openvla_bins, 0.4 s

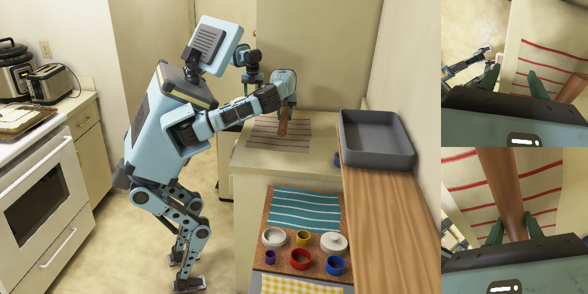R 316 -146 1758, 6 87 49, 97 6 -22, 43. L 171 -277 1904, 3 86 50, 97 9 -22, 58. Base. Camera 867, -4 -86 -50

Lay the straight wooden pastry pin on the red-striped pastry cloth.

112 121 140 129 126 132 77 128 128 128 128 128 128 135 128 128 128
